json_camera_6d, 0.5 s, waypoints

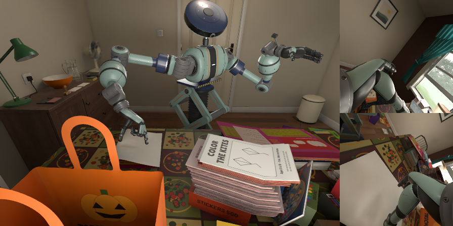R -153 116 697, -11 99 2, 99 11 2, 67, tips 15 -9 124, 15 103 125, 6 44 74, -10 40 66. L 662 -269 799, -10 68 -73, -98 5 18, 96, tips 15 12 123, 21 -106 124, 4 -106 125, -13 -107 122. Camera 476, -3 -89 -45
{"right": {"position": [-0.153, 0.116, 0.697], "rotation": [-0.014, -0.023, 1.000, 0.994, 0.108, 0.017], "gripper": 0.067, "thumb": [0.015, -0.009, 0.124], "index": [0.015, 0.103, 0.125], "middle": [0.006, 0.044, 0.074], "ring": [-0.010, 0.040, 0.066]}, "left": {"position": [0.662, -0.269, 0.799], "rotation": [-0.158, -0.735, -0.659, -0.983, 0.052, 0.177], "gripper": 0.096, "thumb": [0.015, 0.012, 0.123], "index": [0.021, -0.106, 0.124], "middle": [0.004, -0.106, 0.125], "ring": [-0.013, -0.107, 0.122]}}

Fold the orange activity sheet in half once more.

{"right": {"position": [-0.151, 0.156, 0.670], "rotation": [-0.103, -0.038, 0.994, 0.951, 0.291, 0.110], "gripper": 0.066, "thumb": [0.016, -0.009, 0.124], "index": [0.015, 0.102, 0.125], "middle": [0.006, 0.044, 0.075], "ring": [-0.010, 0.040, 0.066]}, "left": {"position": [0.662, -0.269, 0.799], "rotation": [-0.158, -0.736, -0.658, -0.983, 0.052, 0.177], "gripper": 0.096, "thumb": [0.015, 0.012, 0.123], "index": [0.021, -0.106, 0.124], "middle": [0.004, -0.106, 0.125], "ring": [-0.013, -0.107, 0.122]}}
